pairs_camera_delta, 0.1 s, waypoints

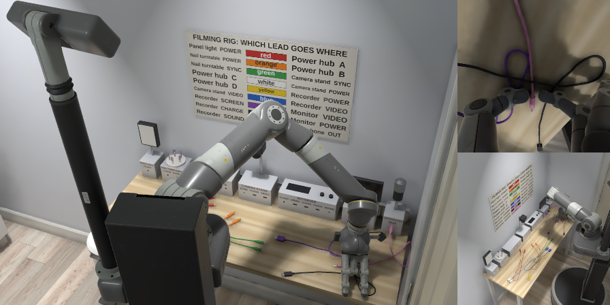R 404 388 1648, -3 83 56, -3 56 -83, 15, tips 0 -20 158, 30 123 158, 0 18 160, -30 124 157. Base. Camera 1312, -6 -81 -59

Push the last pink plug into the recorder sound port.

position x=+0 y=+2 z=+1 grip=-7 thumb thumb_x=+0 thumb_y=+4 thumb_z=+0 index index_x=+0 index_y=+2 index_z=-1 middle middle_x=+0 middle_y=-4 middle_z=+0 ring ring_x=+0 ring_y=+0 ring_z=+0 | base forward=+0 left=+0 turn_left=+0.0
